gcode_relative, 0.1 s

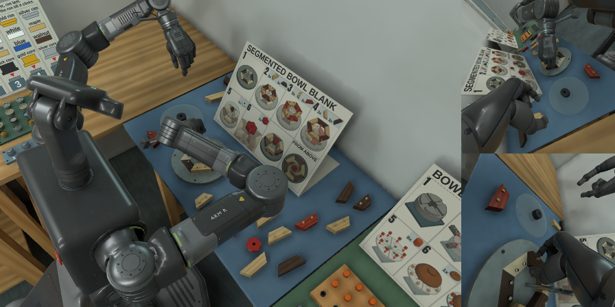R 398 127 36, 30 -17 -94, 51 86 1, 11, tips 16 29 125, 15 64 125, 7 45 63, -10 43 56, -22 41 51. L 486 344 164, 0 0 -100, 1 100 0, 22, tips 15 -21 124, 15 -72 125, 6 -44 74, -10 -40 66, -21 -39 60. Base. Camera 59 -530 931, 36 50 -79, 80 -59 -1

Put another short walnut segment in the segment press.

T1 G91 G1 X0.1 Y0.0 Z-1.4 A0.0 B0.0 C0.0 S0.0
T2 G91 G1 X0.0 Y0.0 Z0.0 A0.0 B0.0 C0.0 S21.5
